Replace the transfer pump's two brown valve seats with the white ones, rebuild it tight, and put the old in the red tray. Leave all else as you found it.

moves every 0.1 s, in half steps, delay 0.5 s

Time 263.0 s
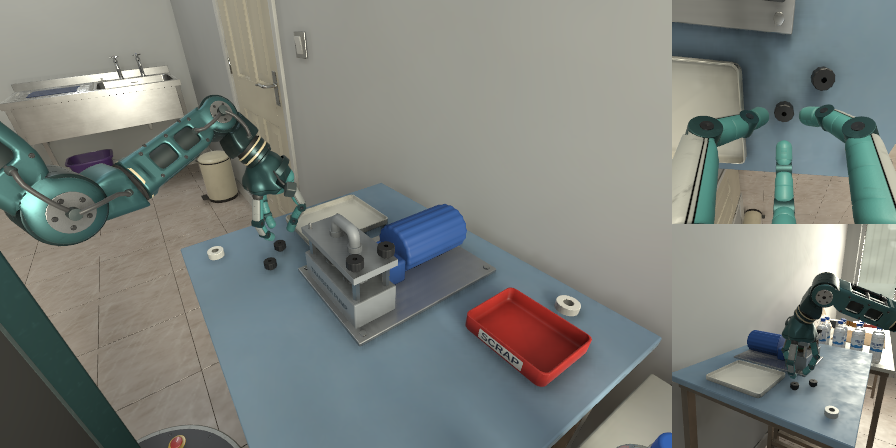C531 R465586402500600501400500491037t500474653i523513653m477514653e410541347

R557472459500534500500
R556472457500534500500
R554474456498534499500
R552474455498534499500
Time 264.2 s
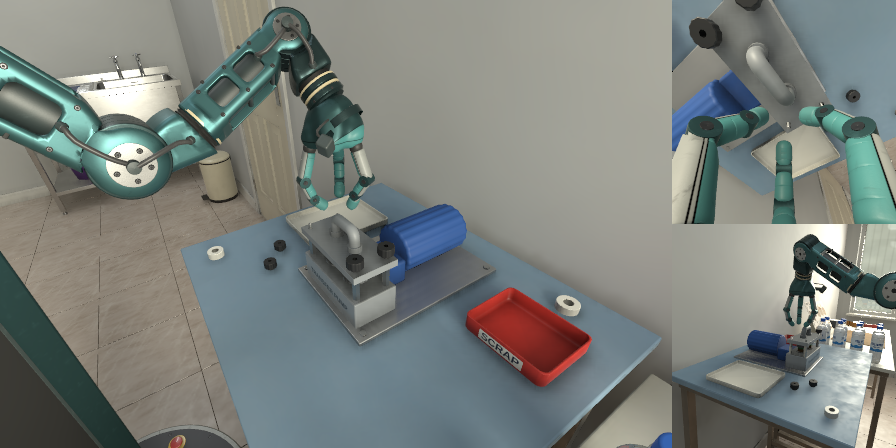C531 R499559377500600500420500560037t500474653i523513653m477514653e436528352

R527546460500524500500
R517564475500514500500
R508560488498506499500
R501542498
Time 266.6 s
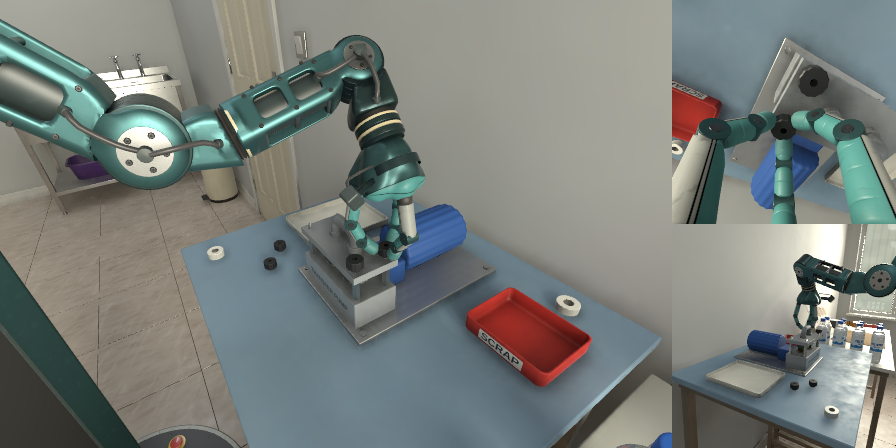C531 R515569355500600500449500586020t500482652i515509652m484509652e447522345

R500496500501442498500
R498492499
R498488499
R500490500
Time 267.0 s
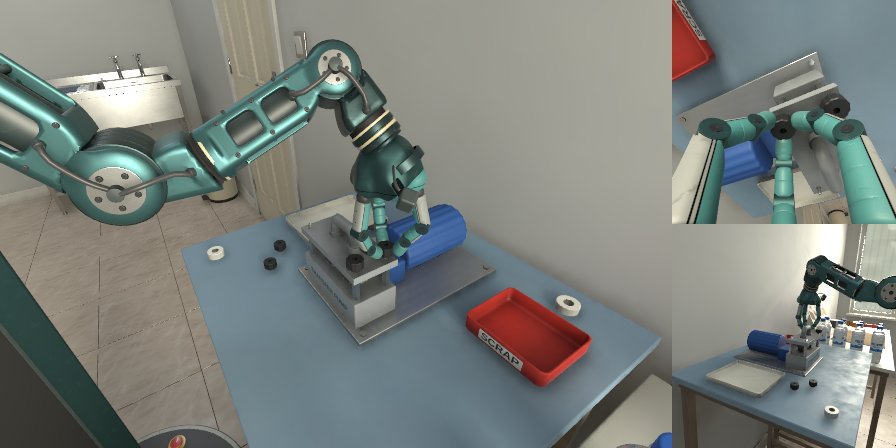C531 R515569355500600500405500530020t500482652i515509652m484509652e440529339

hold
R500498500
hold
hold
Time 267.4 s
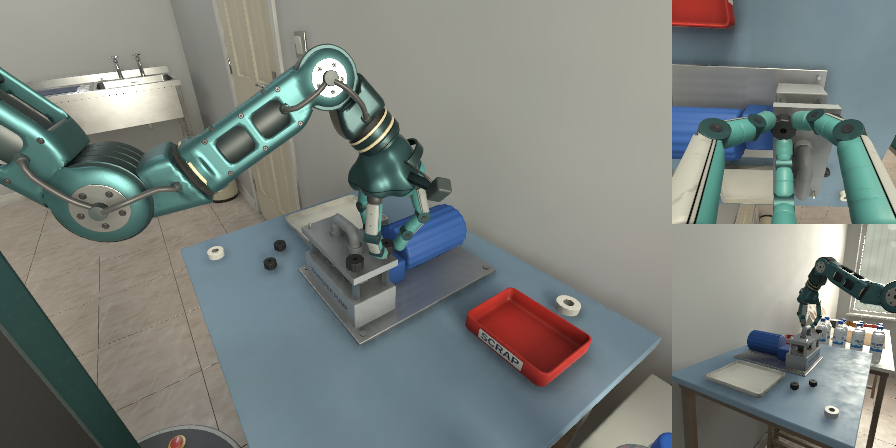C531 R515567355501600500400501495019t500482652i515509652m484509652e438532335

R502486496
R505476487500502500500
R513496466500508500500
R520526443499514502500
R524548431499516502500
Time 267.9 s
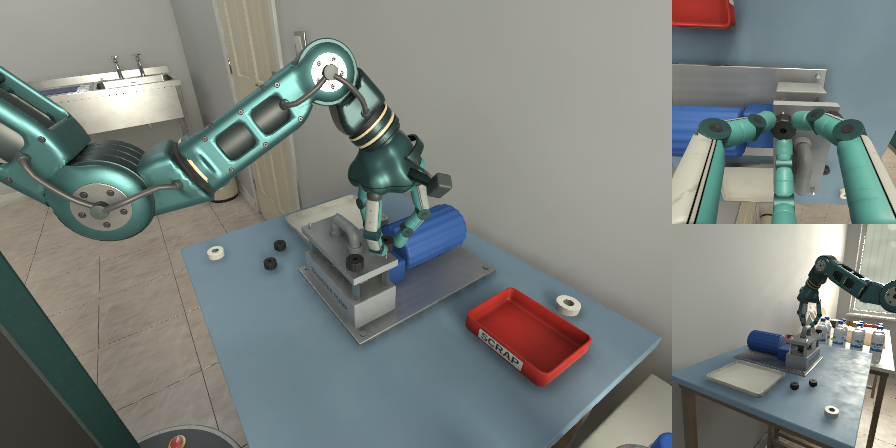C531 R515567355501600500400501495019t500482652i515509652m484509652e438532335

R525556430500518500500
R525562430501518498500
R525562430501518498500
R524562431500518500500
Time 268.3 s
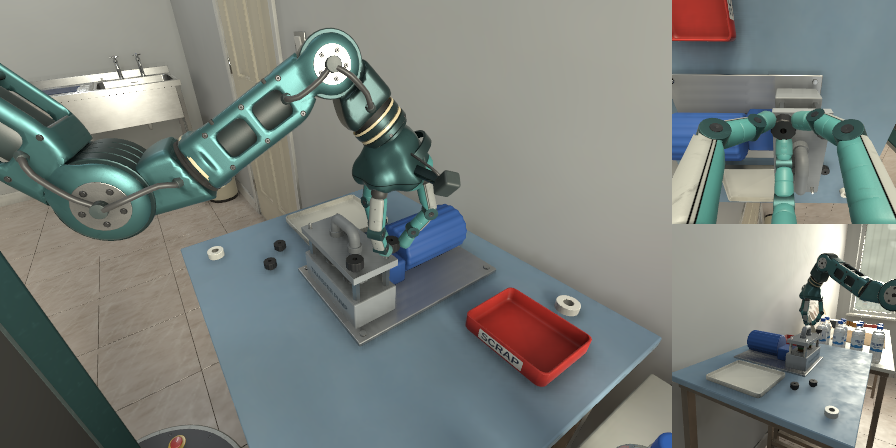C531 R517565350500600500400500499019t500482652i515509652m484509652e440531334

R524564436498516499500
R518564446498514499500
R513558462501510498500
R507546481501506498500
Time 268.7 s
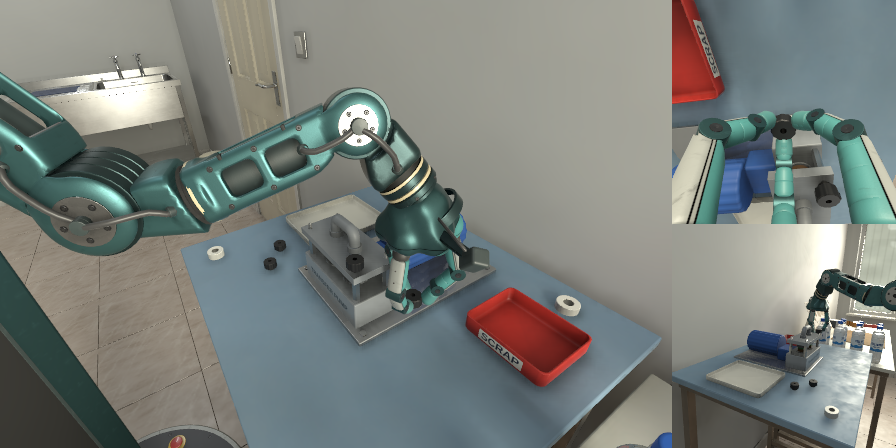C531 R523578334500600500401500513019t500482652i515509652m484509652e441531328

R504534493
R500518500
hold
hold
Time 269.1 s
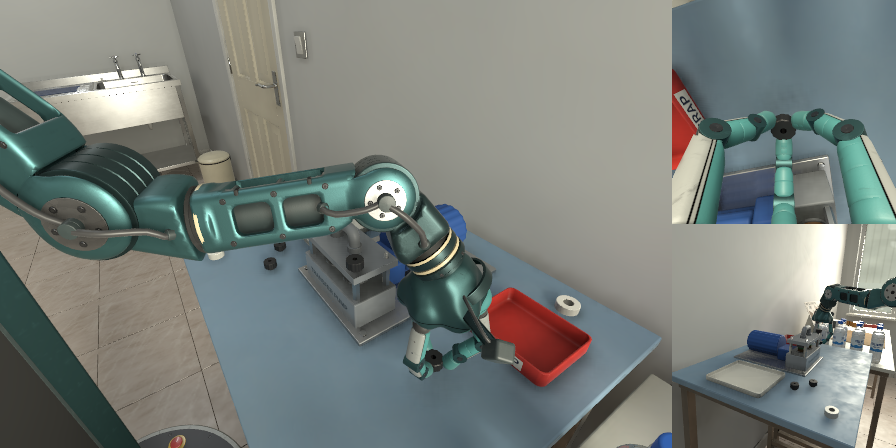C531 R527592321499600500403499524019t500482652i515509652m484509652e444529323

hold
Rt500508497i491494495m510494495
Rt500499500i499500500m501500500
Ri501500500m499500500
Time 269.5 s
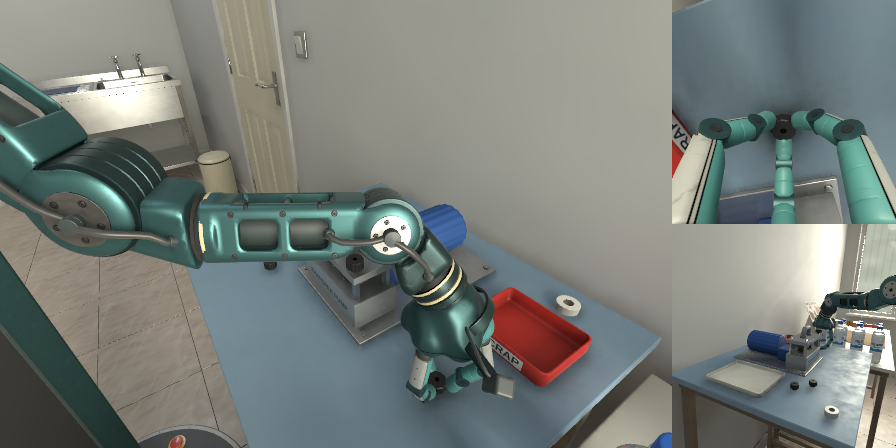C531 R528598320500600500403500526019t500482652i515509652m484509652e446527322

Rt500499500i501501500m499501500
Rt500499499i501501499m499501499
Rt500498499i502501499m498501499
Rt500493500i506504500m495503500
hold
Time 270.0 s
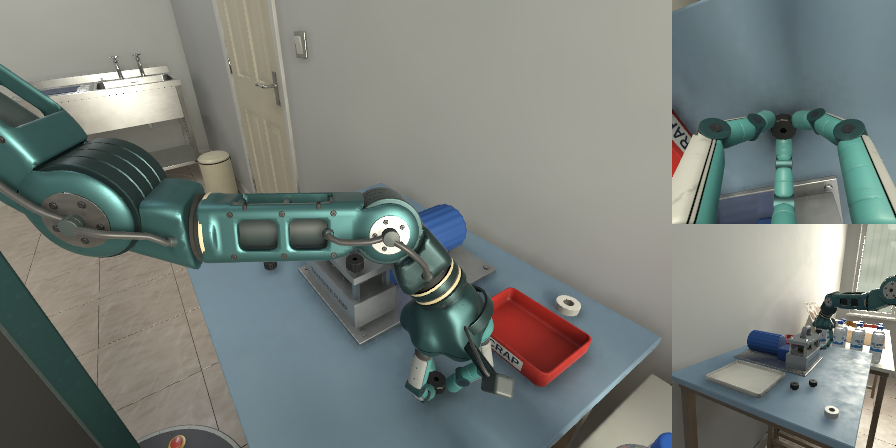C531 R528598320500600500403500526022t500480652i516509652m483510653e446527322

Rt500496501
hold
R500490500
R499474502
R494454508500506500500
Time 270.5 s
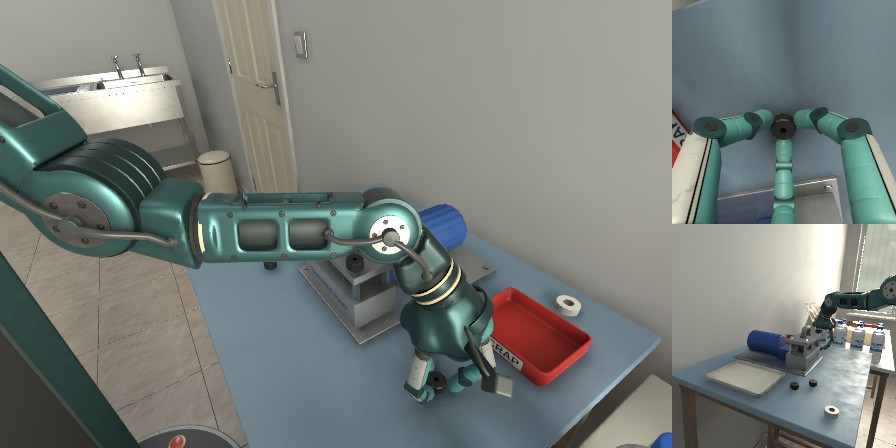C531 R528598320500600500403500526028t500477652i519511652m480511652e446527322

R484438519500516500500
R475434528500526500500
R469442534499532502500
R467450539499534502500
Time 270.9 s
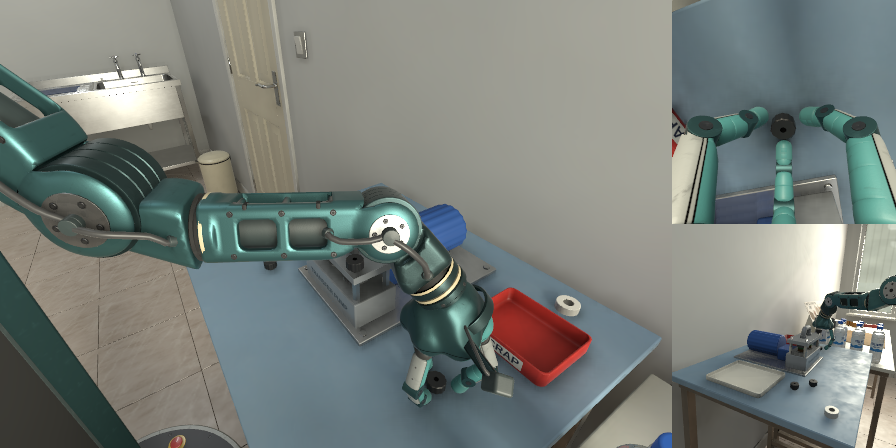C531 R528598320500600500403500526037t500473653i523513652m477513653e446528322

R467456539499534502500
R467460539499534502500
R467458539500534500500
R467458539500532500500
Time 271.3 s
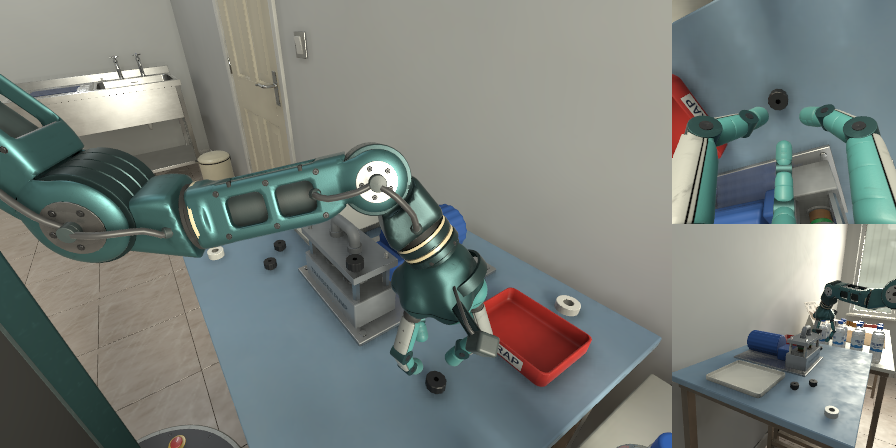C531 R525585323501600500407500537037t500473653i523513652m477513653e442531324

R467460539501532503500
R467462537501534503500
R467464537499534502500
R467478537499532502500
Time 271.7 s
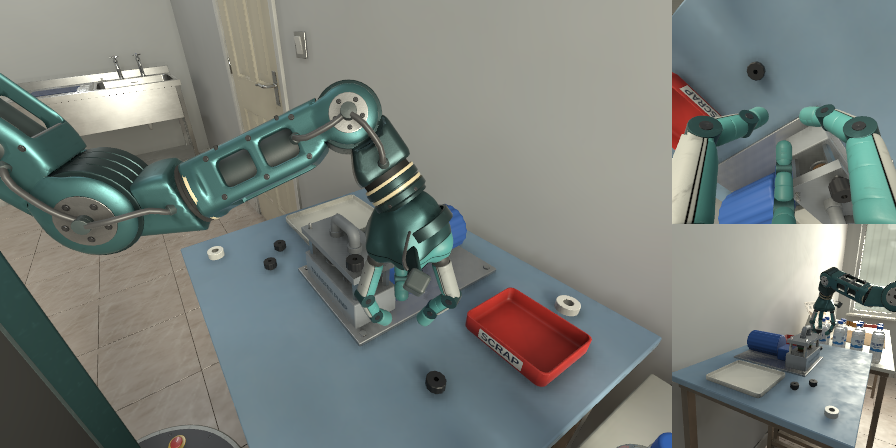C531 R517575332500600500420500559037t500473653i523513652m477513653e440532330

R471500535499530502500
R478518525500522500500
R489530512502510501500
R497528501
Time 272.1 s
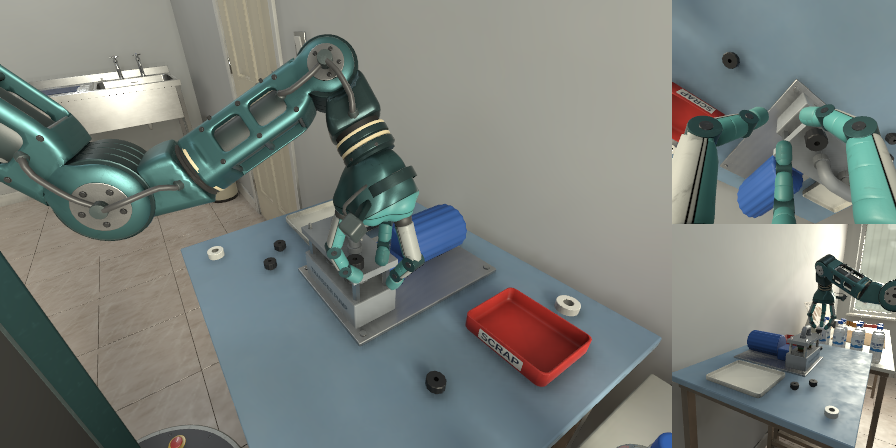C531 R510566340501600500437500578037t500473653i523513652m477513653e439531335

R501516498
hold
hold
hold
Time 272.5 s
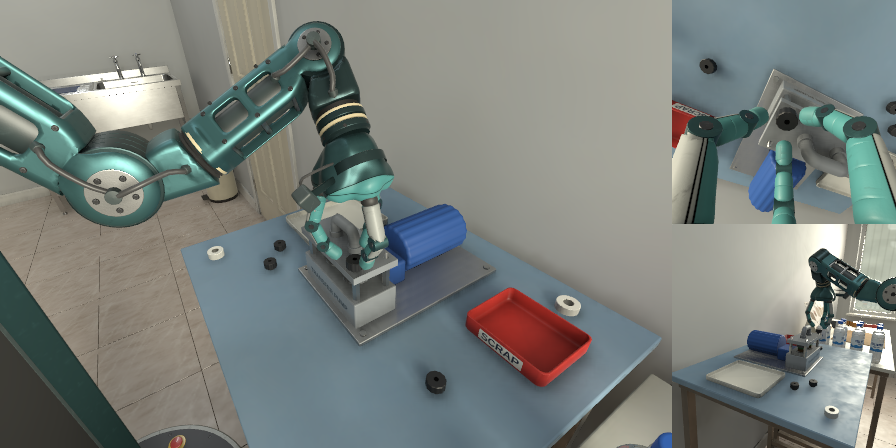C531 R504565348501600500456501590037t500473653i523513652m477513653e438531340

Rt500505500i496498500m504497500
hold
Rt500505500i496498500m505497500
Rt500505500i496498500m505497500
